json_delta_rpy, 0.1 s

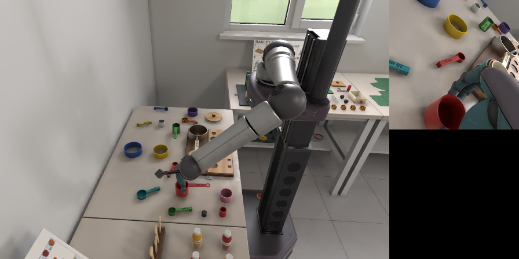R 416 273 59, 0 0 -100, 24 -97 0, 46, tips 15 16 124, 24 77 125, 6 78 125, -10 41 57, -21 41 52. Base. Camera 348 966 845, 2 -81 -59, -100 -4 2

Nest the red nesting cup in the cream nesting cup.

{"arm": {"position": {"x": -2.9, "y": -9.8, "z": 13.8}, "rotation": {"roll": 0.0, "pitch": 0.0, "yaw": 5.0}, "grip": 0.33}}
